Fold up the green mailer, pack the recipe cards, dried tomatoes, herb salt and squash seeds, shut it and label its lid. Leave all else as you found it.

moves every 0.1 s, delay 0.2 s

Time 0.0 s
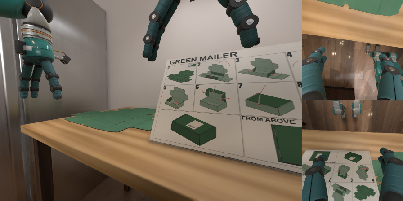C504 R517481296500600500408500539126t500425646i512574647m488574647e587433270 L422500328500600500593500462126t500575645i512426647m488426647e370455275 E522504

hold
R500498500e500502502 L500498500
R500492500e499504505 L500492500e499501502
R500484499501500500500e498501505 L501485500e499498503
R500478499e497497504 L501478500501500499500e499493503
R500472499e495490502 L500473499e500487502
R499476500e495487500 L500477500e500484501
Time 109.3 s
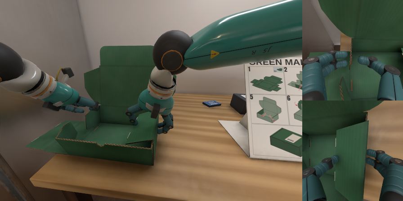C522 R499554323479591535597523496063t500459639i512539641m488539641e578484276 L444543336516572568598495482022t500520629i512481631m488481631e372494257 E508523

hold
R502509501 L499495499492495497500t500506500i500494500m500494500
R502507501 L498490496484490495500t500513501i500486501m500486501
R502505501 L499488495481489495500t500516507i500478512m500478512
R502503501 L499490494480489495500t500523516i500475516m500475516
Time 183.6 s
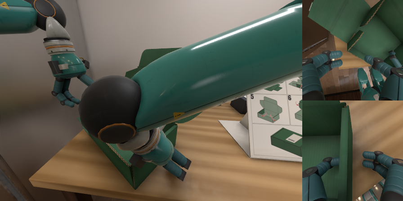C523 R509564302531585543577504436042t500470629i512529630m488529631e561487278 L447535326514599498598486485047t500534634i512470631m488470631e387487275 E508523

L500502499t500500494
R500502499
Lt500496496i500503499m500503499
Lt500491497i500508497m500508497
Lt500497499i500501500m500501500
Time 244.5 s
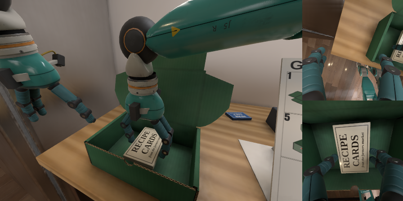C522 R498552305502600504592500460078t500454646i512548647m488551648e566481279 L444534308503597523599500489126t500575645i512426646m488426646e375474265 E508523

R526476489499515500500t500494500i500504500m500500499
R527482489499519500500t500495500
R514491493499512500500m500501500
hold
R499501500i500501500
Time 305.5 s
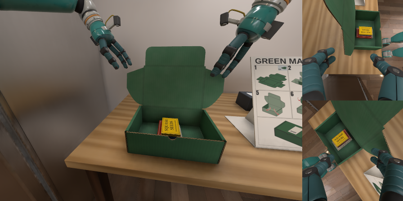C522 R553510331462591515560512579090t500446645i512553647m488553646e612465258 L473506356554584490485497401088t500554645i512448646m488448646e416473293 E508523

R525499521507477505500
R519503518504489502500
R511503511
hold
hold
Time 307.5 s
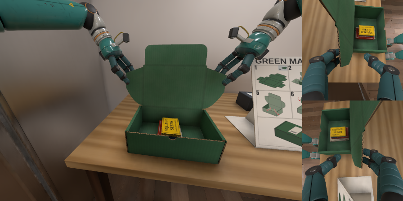C523 R561519342446584505514503599046t500464645i512528647m488527647e604475265 L480519352554584490486497401045t500535645i512473647m488473647e415481292 E508523

Rt500507498i500493498m500494498 Lt500495498i500510498m500505498
Rt500515495i500485495m500485496 Lt500487495i500521496m500514495
Rt500522490i500479491m500479492 Lt500478490i500526492m500521492
Rt500525488i500478490m500478491 L500500500t500476488i500524491m500522491
Rt500515492i500486494m500487494 Lt500483492i500516494
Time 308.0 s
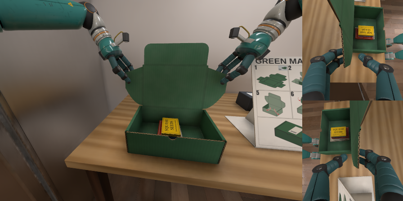C523 R561519341446584505514503599019t500480644i512516646m488516645e605476264 L480519351554584490486497401024t500521644i512478645m488481645e414481292 E508523

Rt500510496i500489497m500490497 Lt500488495i500513496m500513496
Rt500504500i500494500m500495500 Lt500493499i500508499m500508499
hold
Rt500513493i500487494m500489495 Lt500486493i500514494m500513494
Rt500518489i500484491m500485492 Lt500484491i500515493m500515493
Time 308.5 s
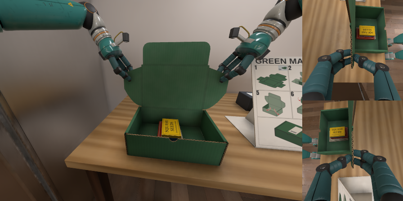C523 R561519341446584506514503599000t500491640i512506643m488505643e605476264 L480519351554584490486497401000t500508640i512492643m488494643e414481292 E508523

R499500500t500521488i500481490m500482491 Lt500481490i500518492m500518492
Ri500482491
Rt500520489m500483492 Lt500481489
Ri500482491 Lt500480488i500518491m500518490
R499500499500501500500m500483491 L501501499
R498501497497505500500 L501501495497494500500
R498501493495510500500 L501502491495486501500
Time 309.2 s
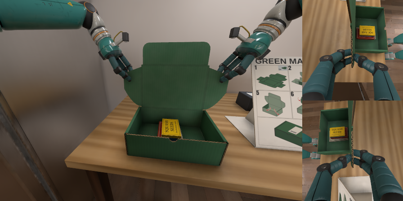C523 R561519341446584506515503599000t500491641i512506644m488505644e605476264 L480518351554584490486497401000t500508641i512493644m488495644e414481292 E508523

R497501489496519499500 L501502488497479502500
R495501486499527498500e530493474 L502502485499473502500
R492502484500532498500 L504502482500468502500
R489502483500535499500 L507501481501465501500
R486502485500535499500 L510501482501465501500i500516492m500520490
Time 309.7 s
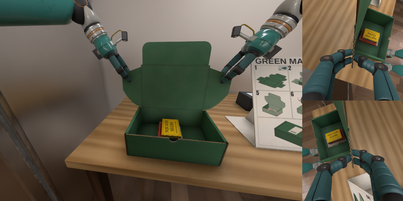C522 R560519337452586520547505588000t500491641i512504643m488506644e613474257 L479518347552585507522494403000t500508641i512494644m488494644e404482288 E508523

R484502487500534499500 L512502484501466501500e496500498
R483503490500534499500e499494502 L514502486500466501500e506503504
R482503492501534499500e492505510 L515502487500466500500
R481504494501535499500e484508519 L516502489501465501500
R480504497501536499500 L518502491501464501500
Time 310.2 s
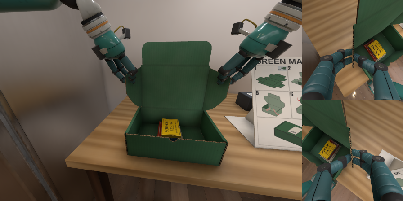C522 R555519330477586545591502542000t500491641i512505644m488505644e620467250 L483518339534586538577498436000t500508641i512494644m488494644e397480285 E508523

R481504499501534499500 L518502493501466500500
R484504501501530499500 L516503495502470500500
R487505499503523499500 L512504494503477500500
R492507496505514499500 L507505492505487500500
R495510491508506500500 L503508489508495498500
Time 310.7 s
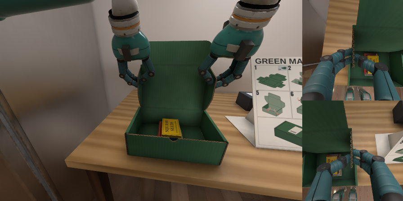C522 R547519329510585552598499482000t500491641i512506644m488505644e608470262 L490518335504585553600500492000t500508641i512493644m488495644e414481292 E508523

R497513486511500502500 L501511484511500495500
R498517482511496504500 L499515480510504493500
R498520480508494505500 L498518479506506492500
R498524480505493507500 L498522479502507492500
R498526482503493507500 L498524480501507492500
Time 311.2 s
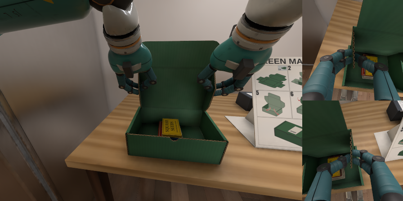C522 R545523321510575565597507477000t500491641i512505643m488505644e609475261 L490523328507575566600493497000t500508641i512494644m488495645e413486291 E508523

R498527485503493507500 L498525483501507492500
R498528487503493507500 L498526485501508493500t500479488m500520488
R499525490502494506500 L499524488501507494500
R498521493502495504500e507510488 L500521491501505495500
R498516495 L501516494
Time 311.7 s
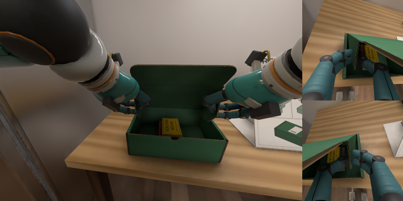C522 R544536312494570571597520489000t500491642i512505643m488505644e618484251 L489535319524570567597481485000t500509642i512494643m488495645e401495283 E508523

R498510498t500521487i500484493m500482490 L501510496
R498505499 Lt500478486i500515494
hold
hold
R498497501 L501497499
R498491502 L502491501
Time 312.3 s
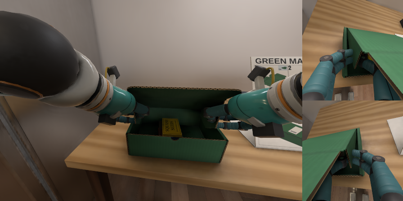C522 R544540311490568573597522492000t500490642i512505643m488504644e620488247 L488540317528568568596478482000t500509642i512494643m488495644e398499279 E508523

R499485504 L502486503
R499485505t500517491i500488495m500487493 L501486503t500482490i500511496m500515492
R499490503t500506497i500495498m500495498 L501491502t500494497i500504498m500505498
R499496501t500499500i500500499m500501500 L501497501t500501500i500500499m500499501
Rt500498500i500501500m500503501 Lt500502500i500499500m500497501
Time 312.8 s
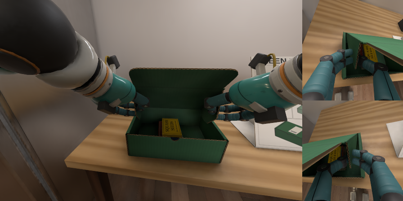C523 R544535312490569572597522492000t500490642i512506644m488504644e620484248 L489534319528568567596478482000t500510642i512493644m488496644e398496281 E508523

Rt500497499i500502499m500504500 Lt500503500i500498500m500496501
Rt500496500i500503499m500504500 Lt500504500i500497500m500495500
Rt500489502i500514501m500516501 Lt500512502i500487501m500484501
Ri500517502m500519502 Lt500510502i500484502m500481501
Rt500492503i500516503m500520502 Lt500508502i500483502m500481501
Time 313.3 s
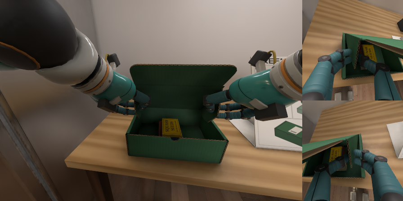C523 R544534312490569572597522493007t500486642i512510644m488509644e620483248 L489534319529568567596478482007t500514643i512489644m488490645e398495281 E508523

Ri500507502m500514501 Lt500504501i500493501m500487500
Rt500498501i500501501m500505500 Li500499501m500498501
R502501500t500499500m500497500 L498500500m500504501
R504501500t500499500m500494500 L496500500
R504500500m500494500 Lm500504500
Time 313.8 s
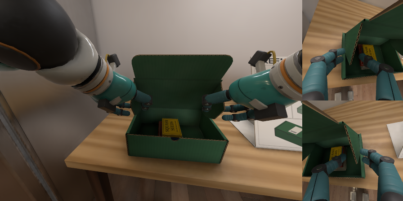C523 R544534312490569572597522493035t500476645i512525647m488531646e620483248 L489534319529569567596478482034t500524645i512475646m488470646e398496281 E508523

hold
hold
Lm500501500
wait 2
R500504497498499500500 L499503496498499500500
R499508493496498501500 L498507490496498500500
R499510491495497501500 L498510486494498501500
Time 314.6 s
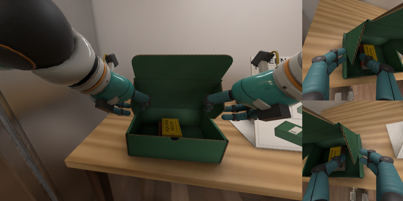C523 R545534312490569572597522493032t500475645i512524646m488524646e621483247 L488534319529569567596478482032t500524645i512476647m488476647e397495280 E508523

R500510488493497501500 L499509484493498501500
R501504482490498501500 L497504480489498501500
R502496476488499501500 L493497477486499501500
R510491477488500501500 L484493482485500502500
R518490481490500501500e512474483 L477492489486500502500
